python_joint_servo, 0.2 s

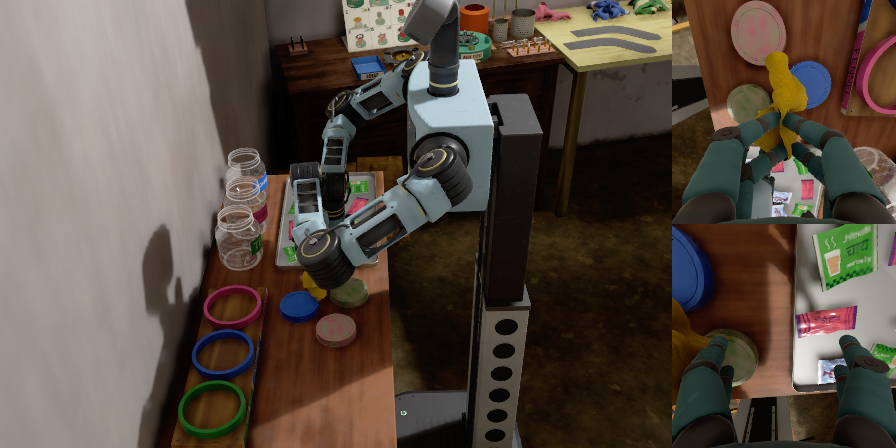R joints 53 30 -92 115 -129 90 -3, 315 -67 73, 1 -8 -100, 1 -100 8, 112, tips 18 -66 131, 19 66 131, -19 66 131, -19 -66 131. L joints 64 27 -85 113 -114 93 85, 359 36 152, -1 1 -100, 100 1 -1, 0, tips 17 5 131, 19 -10 131, -19 0 127, -19 14 128. Torso joints 877. Base. Camera 204 1458 1272, 6 -81 -59, -100 -3 -6
right.servo_j([0.932, 0.525, -1.608, 2.011, -2.245, 1.574, -0.055])
right.gripper.move(0.112)
right.move_thumb(0.018, -0.066, 0.131)
right.move_index(0.019, 0.066, 0.131)
right.move_middle(-0.019, 0.066, 0.131)
right.move_ring(-0.019, -0.066, 0.131)
left.servo_j([1.108, 0.473, -1.481, 1.969, -1.992, 1.620, 1.479])
left.gripper.move(0.000)
left.move_thumb(0.017, 0.005, 0.131)
left.move_index(0.019, -0.010, 0.131)
left.move_middle(-0.019, 0.000, 0.127)
left.move_ring(-0.019, 0.014, 0.128)
torso.move(0.877)
base.move(0.000, 0.000, 0.000)

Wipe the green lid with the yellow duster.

right.servo_j([0.905, 0.578, -1.641, 2.123, -2.281, 1.595, 0.010])
right.move_thumb(0.019, -0.066, 0.131)
left.servo_j([1.111, 0.450, -1.481, 1.940, -1.997, 1.614, 1.473])
left.move_thumb(0.018, -0.021, 0.114)
left.move_index(0.019, 0.027, 0.104)
left.move_middle(-0.019, 0.024, 0.108)
left.move_ring(-0.019, -0.014, 0.112)
